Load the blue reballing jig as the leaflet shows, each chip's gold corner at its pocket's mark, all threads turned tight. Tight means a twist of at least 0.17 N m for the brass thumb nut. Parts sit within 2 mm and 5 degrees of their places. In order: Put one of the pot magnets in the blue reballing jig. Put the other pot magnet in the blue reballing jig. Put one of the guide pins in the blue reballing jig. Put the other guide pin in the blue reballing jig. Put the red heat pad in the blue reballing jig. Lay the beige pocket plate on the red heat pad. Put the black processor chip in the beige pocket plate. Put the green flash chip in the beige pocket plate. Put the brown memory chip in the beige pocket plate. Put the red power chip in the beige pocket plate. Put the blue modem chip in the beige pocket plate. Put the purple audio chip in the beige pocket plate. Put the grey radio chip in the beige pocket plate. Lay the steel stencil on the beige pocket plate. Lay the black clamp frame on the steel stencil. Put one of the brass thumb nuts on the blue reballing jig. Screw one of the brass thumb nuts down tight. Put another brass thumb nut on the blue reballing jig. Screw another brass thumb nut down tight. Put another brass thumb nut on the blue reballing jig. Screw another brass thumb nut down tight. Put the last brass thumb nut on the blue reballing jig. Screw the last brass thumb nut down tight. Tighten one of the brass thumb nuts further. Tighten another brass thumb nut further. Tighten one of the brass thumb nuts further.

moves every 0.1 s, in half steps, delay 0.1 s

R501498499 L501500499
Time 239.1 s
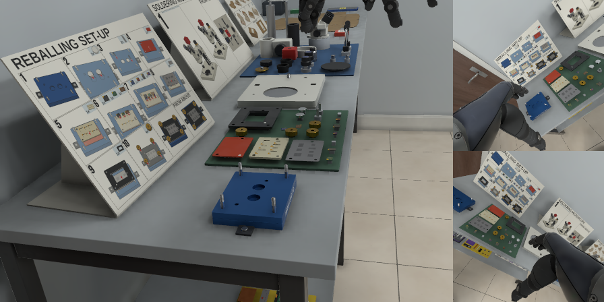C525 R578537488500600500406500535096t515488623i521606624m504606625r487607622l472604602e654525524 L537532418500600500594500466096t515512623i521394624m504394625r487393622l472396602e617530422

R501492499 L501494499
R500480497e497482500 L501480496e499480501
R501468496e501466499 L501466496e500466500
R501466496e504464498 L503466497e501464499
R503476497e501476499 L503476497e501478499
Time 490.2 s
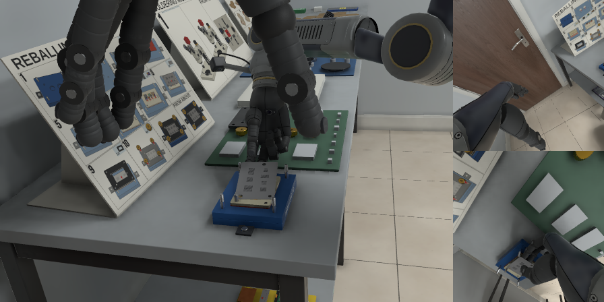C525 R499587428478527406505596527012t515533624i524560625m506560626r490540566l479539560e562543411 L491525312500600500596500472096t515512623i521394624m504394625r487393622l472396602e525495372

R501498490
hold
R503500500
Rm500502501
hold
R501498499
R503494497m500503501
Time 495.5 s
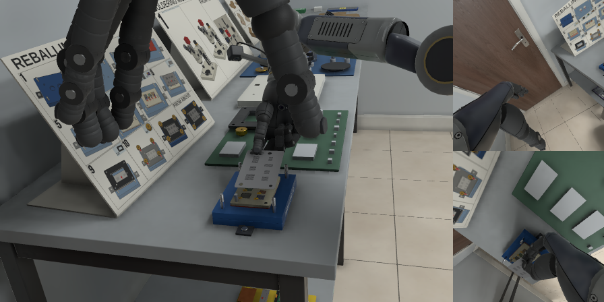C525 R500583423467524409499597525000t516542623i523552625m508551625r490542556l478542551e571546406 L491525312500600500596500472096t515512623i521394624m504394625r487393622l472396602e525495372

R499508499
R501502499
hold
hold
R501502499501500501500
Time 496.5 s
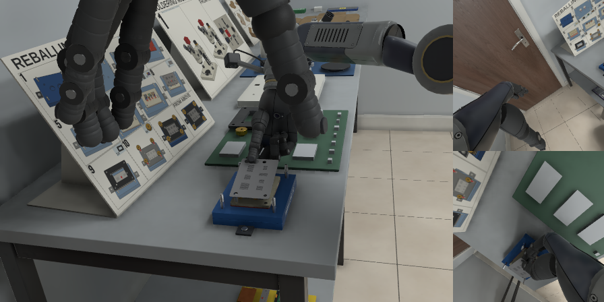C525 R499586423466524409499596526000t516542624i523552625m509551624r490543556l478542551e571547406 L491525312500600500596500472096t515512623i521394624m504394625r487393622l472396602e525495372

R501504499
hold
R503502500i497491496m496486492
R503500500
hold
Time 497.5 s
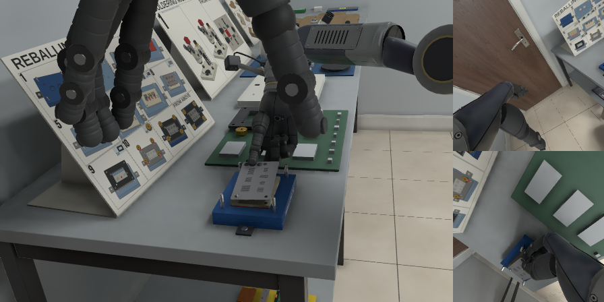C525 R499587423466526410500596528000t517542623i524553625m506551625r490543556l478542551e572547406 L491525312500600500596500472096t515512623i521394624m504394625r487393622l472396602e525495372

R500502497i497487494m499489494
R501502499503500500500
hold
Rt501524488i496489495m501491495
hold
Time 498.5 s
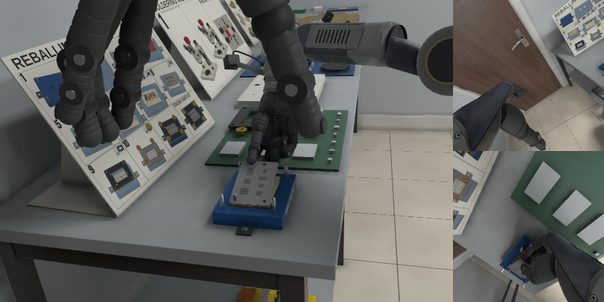C525 R499587423466529410501595530002t517534623i526553625m504549625r490543556l478542551e572547405 L491525312500600500596500472096t515512623i521394624m504394625r487393622l472396602e525495372

Rt498495501
Rt498499501i499500500
Rt499502501
hold
hold
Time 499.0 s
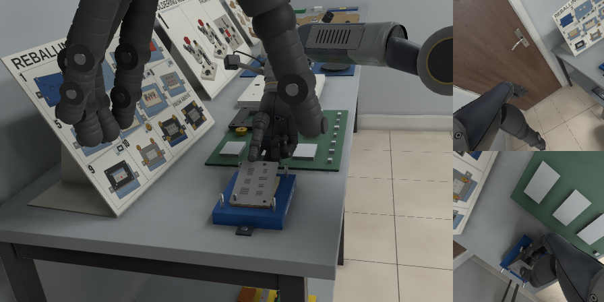C525 R499587423466529410501595530007t516529624i525553625m504549624r490543556l478542551e572547405 L491525312500600500596500472096t515512623i521394624m504394625r487393622l472396602e525495372

R503502503t500501500
R503504506
R503504508
R504506507
R504506507
R504506507
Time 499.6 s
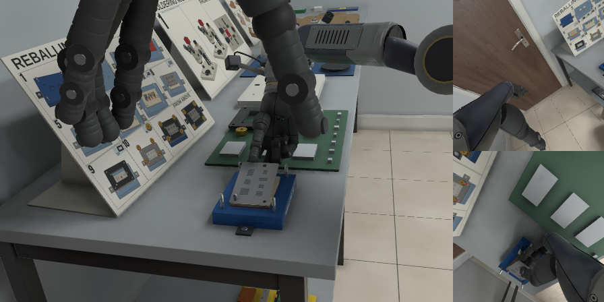C525 R499588425466528410501595530005t516530624i525553625m504547623r490543556l478542551e572547406 L491525312500600500596500472096t515512623i521394624m504394625r487393622l472396602e525495372

R503504506
R502504504
R503504503
R503502506
R504502507
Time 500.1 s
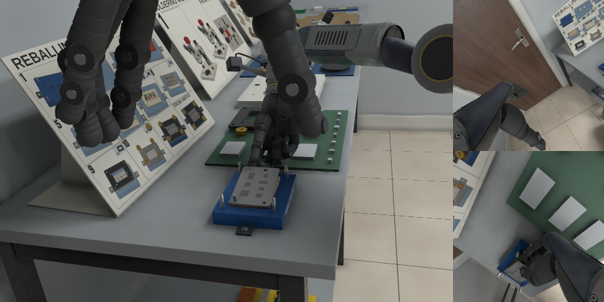C525 R500589427466529410501595530005t516530624i525553625m504546623r490543556l478542551e571547407 L491525312500600500596500472096t515512623i521394624m504394625r487393622l472396602e525495372

R504500507
hold
hold
hold
R501488501
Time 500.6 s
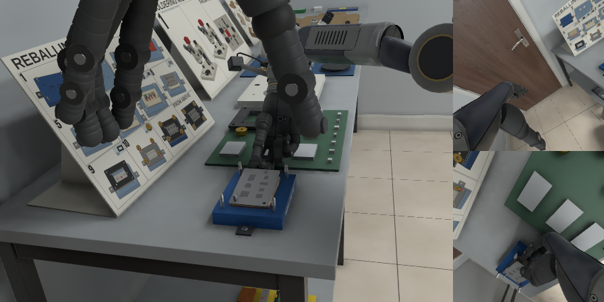C525 R501589428466528410501595530005t516530624i525553625m504547623r490543556l478542551e570546407 L491525312500600500596500472096t515512623i521394624m504394625r487393622l472396602e525495372

R503474506501498499500
R503456506508490500500
R503446503517478499500t500499500
R500460494530460500500t499499500
R495480487542446501500
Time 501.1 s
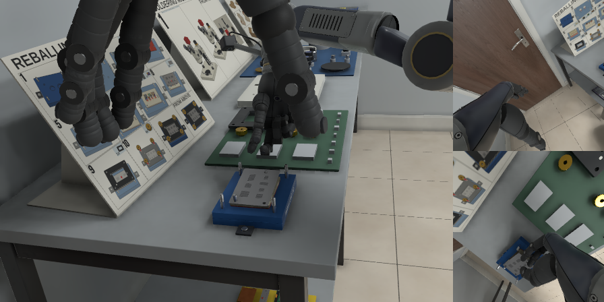C525 R501580429482541411495591542007t516529624i525553625m504550625r490543556l478542551e567545408 L491525312500600500596500472096t515512623i521394624m504394625r487393622l472396602e525495372

R495490482548440504500
R494492478550438508500
R495494476549440513500
R498496476547442517500
R499498477546442521500
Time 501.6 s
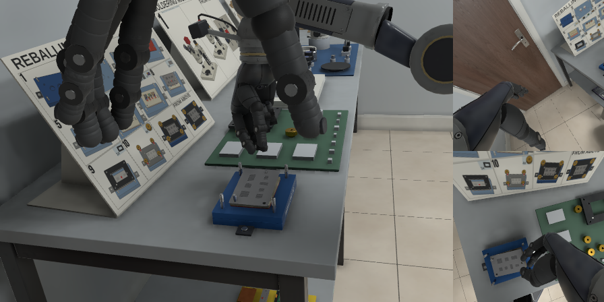C525 R501580425520578440457562566008t515529624i525553625m504550625r490543556l478542551e571547407 L491525312500600500596500472096t515512623i521394624m504394625r487393622l472396602e525495372

R501502476543442524500
R502504474539444528500
R503506476538446533500
R506506479535448536500
R506508479531450534500
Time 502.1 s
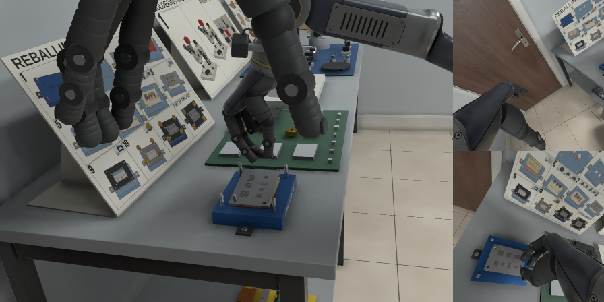C525 R501582420515598486414520547008t515529624i525553625m504550625r490543556l478542551e591550410 L491525312500600500596500472096t515512623i521394624m504394625r487393622l472396602e525495372

R507506484522460529500
R505504489514474524500
R504502493506486514500
hold
hold
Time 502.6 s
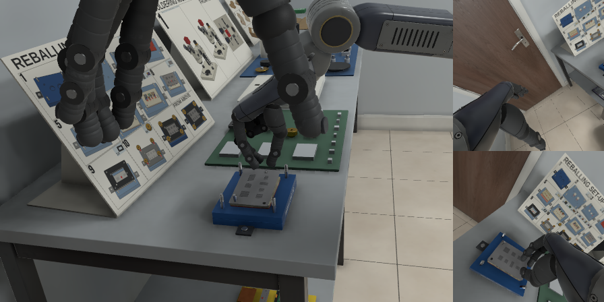C525 R501583418500600500404500528008t515529624i525553625m504550625r490543556l478542551e603550414 L491525312500600500596500472096t515512623i521394624m504394625r487393622l472396602e525495372

hold
hold
hold
R501500501
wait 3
Rt504502501i502505501m500501501
Rt528514497i506528503m499515506r500498504l501499501
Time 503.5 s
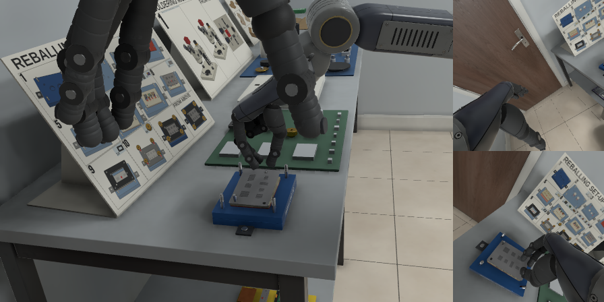C525 R501583418500600500404500528008t515529624i526554625m504551625r490543556l478542551e603550414 L491525312500600500596500472096t515512623i521394624m504394625r487393622l472396602e525495372

Rt546532485i506561494m498549507r500498532l502496514
Rt546549468i504575478m500584490r496530561l496508543
Rt522556457i498560471m501580476r491587549l486550550
Rt498546463i495531479m502551474r493604510l479584519
Rt487529476i495511491m501523481l482570496
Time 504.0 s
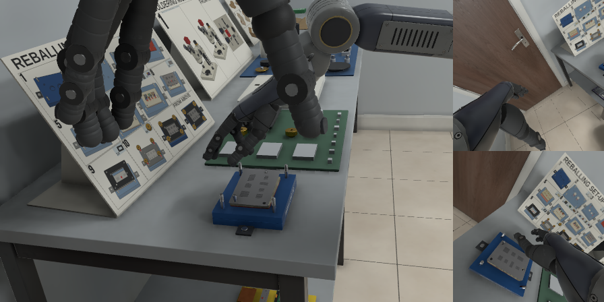C525 R501583418500600500404500528034t568592583i529638603m504643612r482615618l466584605e603550414 L491525312500600500596500472096t515512623i521394624m504394625r487393622l472396602e525495372

Rt492511491i496499502m501508493l492533486
Rt497495504i492476518m500483511r500498502
Rt495479513i490444528m500428518r502457520l502479512
Rt484465514i492422520m501399486r505411505l512443509
Rt472456504i497432506m502418456r507410466l519425479
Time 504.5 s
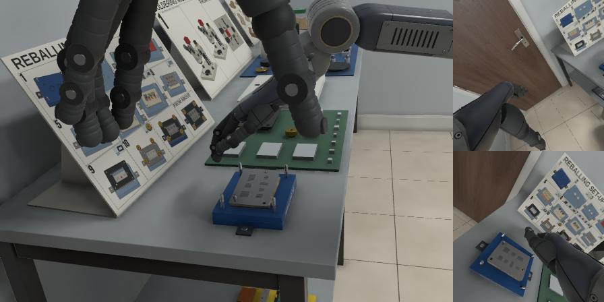C525 R501583418500600500404500528000t552585587i517590628m504581622r484597620l462594603e603550414 L491525312500600500596500472096t515512623i521394624m504394625r487393622l472396602e525495372

Rt471461495i500460497m502462454r506442450l515444459
Rt480476494i501489497l510478461
Rt491489496i500499500m501499493
Rm500500497r500500494l501501494
R497508500t493495498i499506501r500501495
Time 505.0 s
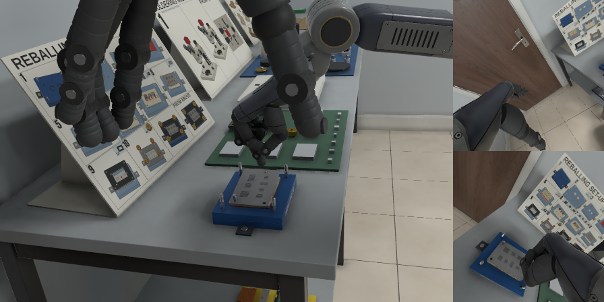C525 R501583418500600500404500528000t530550585i518543623m506544575r490540570l478539560e603550414 L491525312500600500596500472096t515512623i521394624m504394625r487393622l472396602e525495372

R494522500t494494498
R494522500
R497510500t497497498i499502500
Ri499503501
Ri500500501
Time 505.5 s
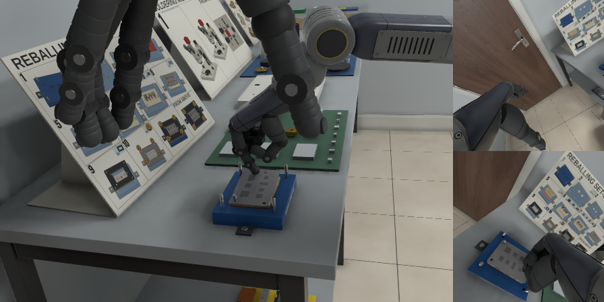C525 R500587418500600500404500528000t522544582i517549624m506544574r490541566l478539559e602550413 L491525312500600500596500472096t515512623i521394624m504394625r487393622l472396602e525495372

Rt499500499i500499500
Rt499501499i500498500
R503500497i501496499
R508502497
R513504495i500498500
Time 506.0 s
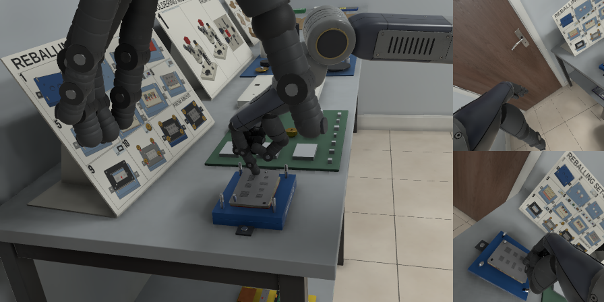C525 R500587418500600500404500528000t521544581i517547624m506544574r490541566l478539559e603550413 L491525312500600500596500472096t515512623i521394624m504394625r487393622l472396602e525495372

R511504497i500501500
R506504500
Ri500502501
R501502501i499502501
R502502504
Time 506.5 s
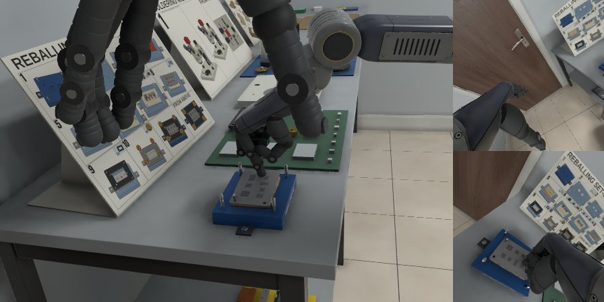C525 R502588418500600500404500528000t521544580i518546624m506544574r490541566l478539559e604550414 L491525312500600500596500472096t515512623i521394624m504394625r487393622l472396602e525495372

R502504504i499503501
R503504503
R503506503i499504501
Ri499504501
R501500501i500501500
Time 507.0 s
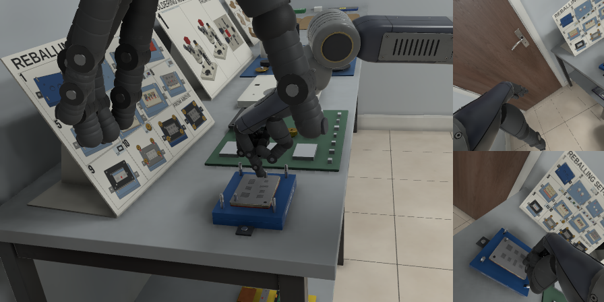C525 R502588419500600500404500528000t521544580i517547624m506544574r490541566l478539559e604550414 L491525312500600500596500472096t515512623i521394624m504394625r487393622l472396602e525495372

hold
hold
Ri500502501
hold
hold
R501498499
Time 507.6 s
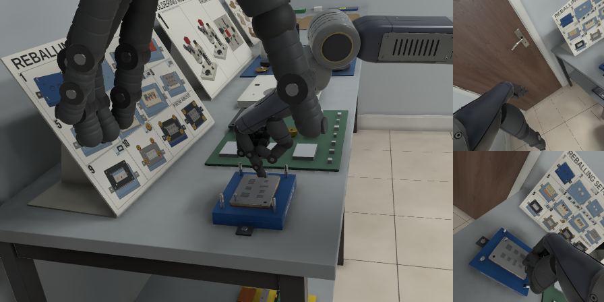C525 R502588419500600500404500528000t521544581i518548625m506544574r490541566l478539559e605550414 L491525312500600500596500472096t515512623i521394624m504394625r487393622l472396602e525495372

hold
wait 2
R501504499
R501508499
R501510499
R501508499
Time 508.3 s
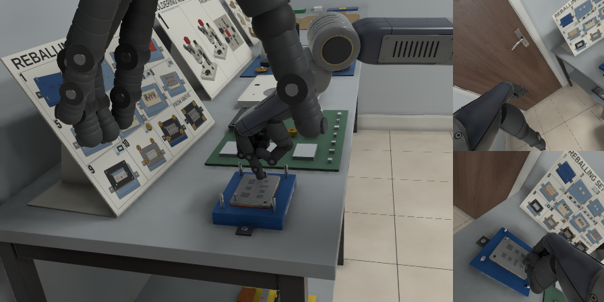C525 R502590419500600500404500528000t521544581i518548625m506544574r490541566l478539559e605550414 L491525312500600500596500472096t515512623i521394624m504394625r487393622l472396602e525495372

hold
R503504497
Ri499501500
R504504496
hold
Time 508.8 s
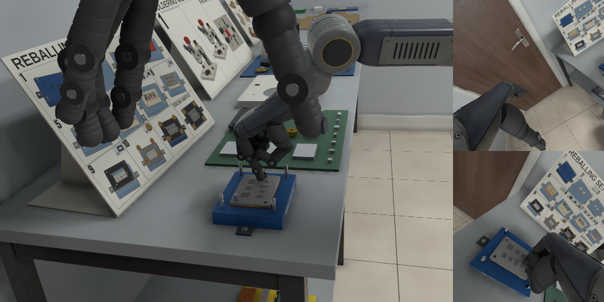C525 R502590419500600500404500528000t521544580i517547624m506544574r490541566l478539559e605550414 L491525312500600500596500472096t515512623i521394624m504394625r487393622l472396602e525495372

Ri499502501
hold
Ri499503501
hold
hold
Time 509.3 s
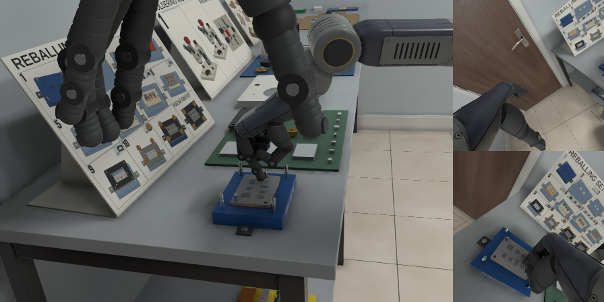C525 R502590418499600500404500528000t521544581i517547624m506544574r490541566l478539559e605550414 L491525312500600500596500472096t515512623i521394624m504394625r487393622l472396602e525495372

hold
hold
R503498500
R503490500
R502480504
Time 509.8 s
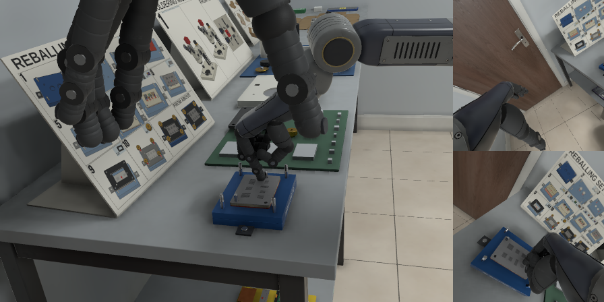C525 R502589418500600500404500528000t521544581i517549625m506544574r490541566l478539559e605550414 L491525312500600500596500472096t515512623i521394624m504394625r487393622l472396602e525495372

R500470508i500499500
R502468510
R502470510
R502482507
hold
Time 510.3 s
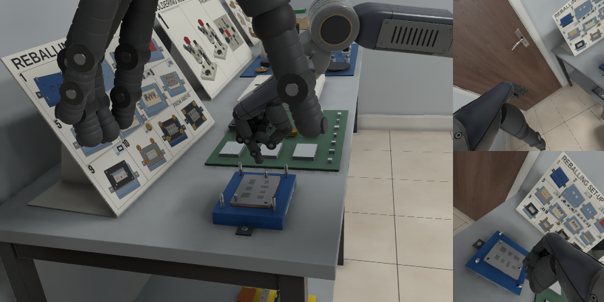C525 R502582421500600500404500528000t521544581i517548625m506544574r490541566l478539559e603550413 L491525312500600500596500472096t515512623i521394624m504394625r487393622l472396602e525495372

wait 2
Rt500500502i500503501m500500501
Rt500498518i499516504m500501512
Rt497481538i501536504m499510532
Rt496458540i504544501m499539546
Rt495448525i505536498m500559538l501500500
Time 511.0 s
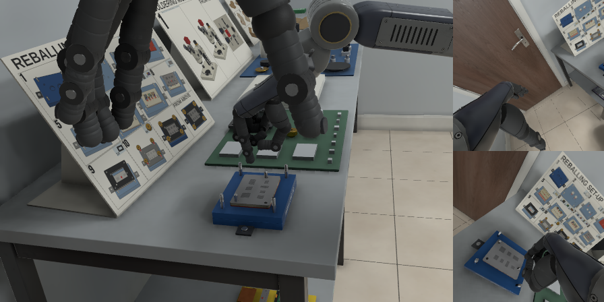C525 R502582421500600500404500528024t518528616i518580629m505554607r490541566l478539559e603550413 L491525312500600500596500472096t515512623i521394624m504394625r487393622l472396602e525495372

Rt497460507i505520497m501552519
Rt499481499i504513497m501524503
Rt500493498m501510499
hold
R501498501t500503501i500498500m500497500
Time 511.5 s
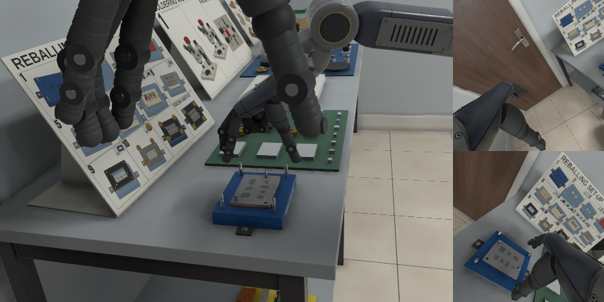C525 R502582421500600500404500528096t515489623i524603625m506604626r490540566l479539559e603550413 L491525312500600500596500472096t515512623i521394624m504394625r487393622l472396602e525495372

R503498520t500512501i500489500m500488500
R507496542t500516501
R509498555m500489500
R509498563t499510500i500492499m500488500
R509498566t499513500i500488500m500488500
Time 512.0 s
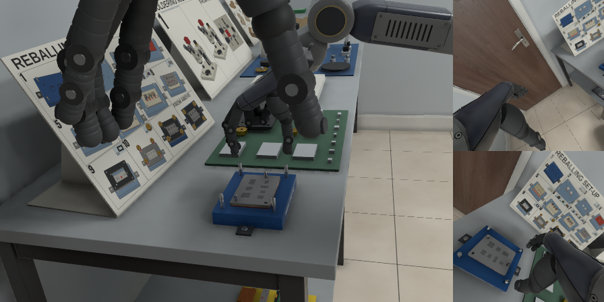C525 R503582432500600500404500528070t515505624i523591625m506589626r490540566l479539559e603550412 L491525312500600500596500472096t515512623i521394624m504394625r487393622l472396602e525495372

R511500568t500514500i500488500m500488500
R511500568t500511500i500488500m500488500
R509498566t501500500i500497500m500496500
R509498566t501508499i500494500m500495499r500500499l500500499
R509500566t500500499i500498500m500497500r500500501l500500501
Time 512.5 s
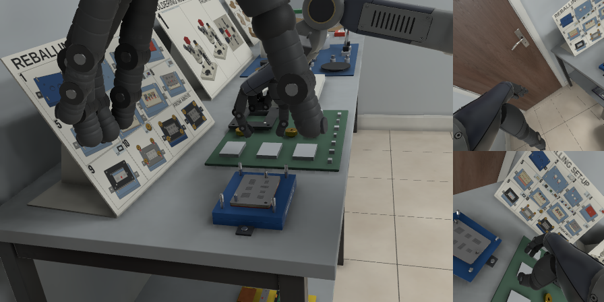C525 R506582451500600500404500528044t515517625i523576625m506576625r490540566l479539559e597550410 L491525312500600500596500472096t515512623i521394624m504394625r487393622l472396602e525495372

R511498565t500504500i500495500m500496500
R511498565t500508499i500495499m500496499r499500500l501500500
R509498566t502524494i499488497m500489496r500500497l500500497
R509500566t500501500i500499500m500499500r500500499l500500499e445496503
R509500566t499493501m500503501r500500501l500500501
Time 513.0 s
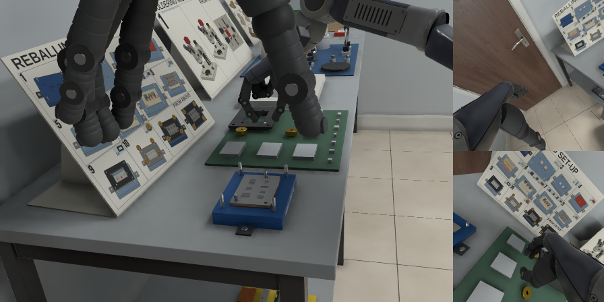C525 R508582470500600500404500528015t516535621i523565624m506566623r490540564l478539558e585550410 L491525312500600500596500472096t515512623i521394624m504394625r487393622l472396602e525495372

R509498563i501506502
R511498565t499494501
R511498565
R509498566
R509500566
